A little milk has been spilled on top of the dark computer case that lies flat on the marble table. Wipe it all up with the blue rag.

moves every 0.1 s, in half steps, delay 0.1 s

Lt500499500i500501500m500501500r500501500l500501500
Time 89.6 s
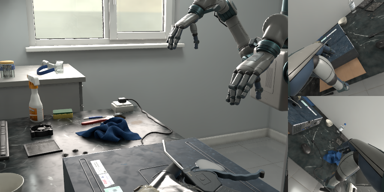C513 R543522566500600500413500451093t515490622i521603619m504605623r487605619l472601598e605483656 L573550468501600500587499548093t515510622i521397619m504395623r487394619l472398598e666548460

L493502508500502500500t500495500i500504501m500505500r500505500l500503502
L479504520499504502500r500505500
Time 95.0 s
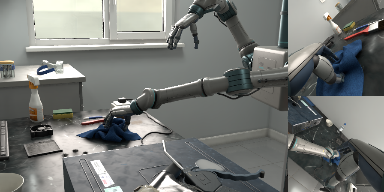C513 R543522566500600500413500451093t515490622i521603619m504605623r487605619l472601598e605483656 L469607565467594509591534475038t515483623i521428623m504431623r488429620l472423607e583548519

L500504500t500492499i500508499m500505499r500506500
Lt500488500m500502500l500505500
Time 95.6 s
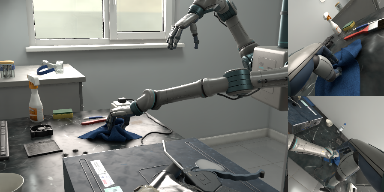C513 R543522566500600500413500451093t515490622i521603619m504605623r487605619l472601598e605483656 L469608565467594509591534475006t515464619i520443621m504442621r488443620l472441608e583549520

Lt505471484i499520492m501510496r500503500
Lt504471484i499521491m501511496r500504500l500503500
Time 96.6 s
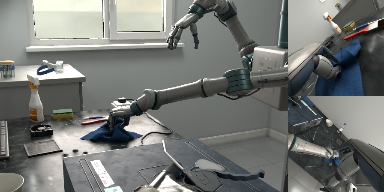C513 R543522566500600500413500451093t515490622i521603619m504605623r487605619l472601598e605483656 L469608565467594509591534475002t517462620i522443622m502446623r487452620l472450606e583549520

L500472500t505462476
L500450500i497529486
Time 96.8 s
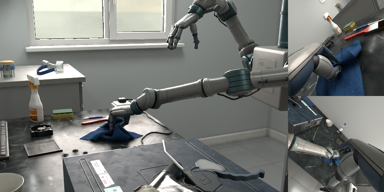C513 R543522566500600500413500451093t515490622i521603619m504605623r487605619l472601598e605483656 L469606565467594509591534475002t518462620i522443622m504446624r487452620l472450606e584549519

L500430500m501517491
L503416495
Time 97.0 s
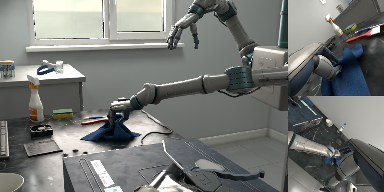C513 R543522566500600500413500451093t515490622i521603619m504605623r487605619l472601598e605483656 L469600565467594509591534475002t518462620i522443622m504446624r487452620l472450606e584546518

L504412489e509460473
L508412482e512462468
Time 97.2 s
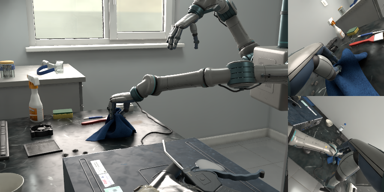C513 R543522566500600500413500451093t515490622i521603619m504605623r487605619l472601598e605483656 L470591564467594509591534475002t518462620i522443622m505446624r487452620l472450606e584541516

L514414473e515460462
L518418466e516460461
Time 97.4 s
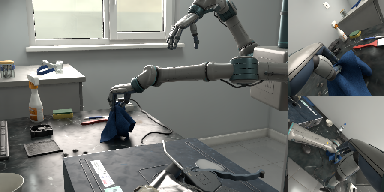C513 R543522566500600500413500451093t515490622i521603619m504605623r487605619l472601598e605483656 L471581562467594509591534475002t518462620i522443622m505446624r487452620l472450606e585537512

L520426463e519464460
L517446468e517476468
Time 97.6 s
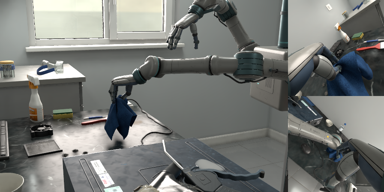C513 R543522566500600500413500451093t515490622i521603619m504605623r487605619l472601598e605483656 L473573558467594509591534475002t518462620i522443622m505446624r487452620l472450606e587533508

L511460477
L505480487
